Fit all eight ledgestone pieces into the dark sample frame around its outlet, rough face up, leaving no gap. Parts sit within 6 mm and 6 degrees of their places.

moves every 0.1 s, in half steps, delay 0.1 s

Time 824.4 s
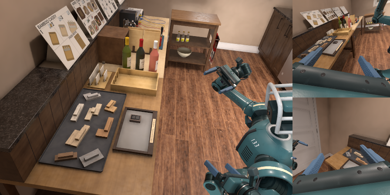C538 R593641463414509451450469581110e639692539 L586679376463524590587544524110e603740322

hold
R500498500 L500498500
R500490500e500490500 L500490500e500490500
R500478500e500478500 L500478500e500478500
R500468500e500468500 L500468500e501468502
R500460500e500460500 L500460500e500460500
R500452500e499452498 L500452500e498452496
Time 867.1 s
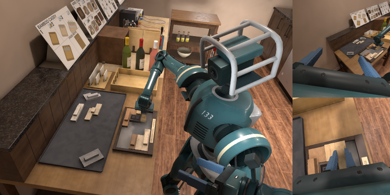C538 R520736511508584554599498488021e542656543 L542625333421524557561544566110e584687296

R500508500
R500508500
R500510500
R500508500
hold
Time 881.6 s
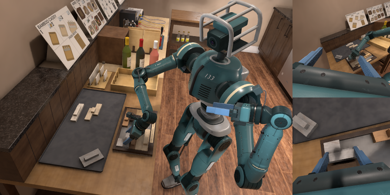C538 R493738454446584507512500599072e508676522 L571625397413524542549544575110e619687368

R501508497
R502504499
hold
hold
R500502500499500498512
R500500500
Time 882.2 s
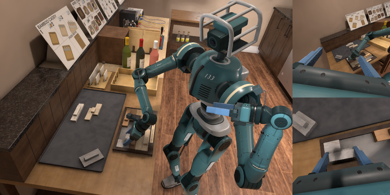C538 R493740454446584507512499599072e509677521 L571625397413524542549544575110e619687368

R500500500498500501500
hold
hold
hold
hold
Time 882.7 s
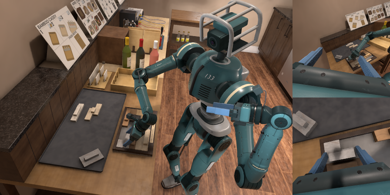C538 R493740454446584507512500599084e509677522 L571625397413524542549544575110e619687368

hold
R500482500
R499462498
R490444494500496500500
R479442486501490502460
R451458467501476506500
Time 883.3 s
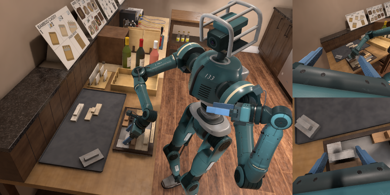C538 R493733453446584506511500599084e507673522 L571625397413524542549544575110e619687368

R428482448500464509500
R417496440499460512500
R414500439499458512500
R414504439498458513500
R416506438495458512500e503492480
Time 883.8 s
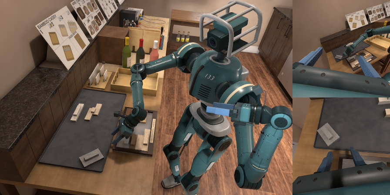C538 R474727441440579489480499598049e506668520 L571625397413524542549544575110e619687368

R418510439495458512500
R420512442494460510500
R434518451496466509500
R447518460497472506500
R471524475497484504500
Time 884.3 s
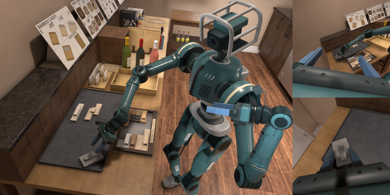C538 R453731425442573465447499585044e509668512 L571625397413524542549544575110e619687368

R488528490
R499520498498498501500
hold
hold
hold
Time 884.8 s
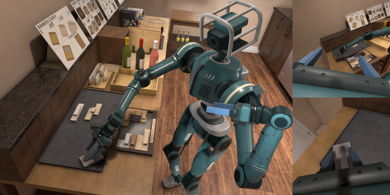C538 R449735422443572459441499581044e511671508 L571625397413524542549544575110e619687368

R500516500
R497528499501500502493
R499530498
R500522500500500500486
R502516499
